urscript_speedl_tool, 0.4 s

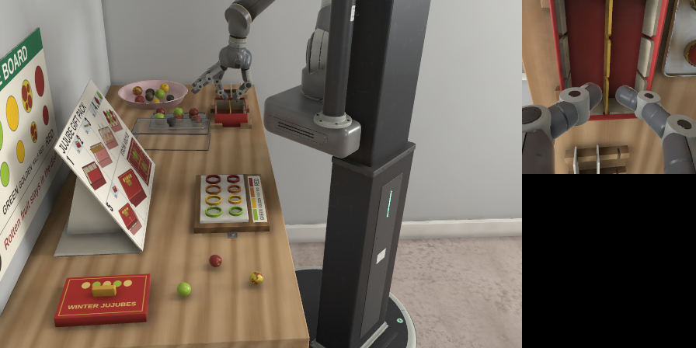R -91 661 1804, -12 99 -1, -99 -12 -7, 14, tips 0 -20 176, 30 124 157, 0 17 178, -30 124 157. Base. Camera 738, 1 47 88, 100 -2 0

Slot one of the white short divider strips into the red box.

speedl(in_tool([-0.182, -0.044, -0.088, 0.00, -0.01, -0.04]), a=5)
rq_move(231)
set_thumb([0.000, 0.000, 0.000])
set_index([0.000, 0.000, 0.000])
set_middle([0.000, 0.000, 0.000])
set_ring([0.000, 0.000, 0.000])
set_base([0.000, 0.000, 0.000])
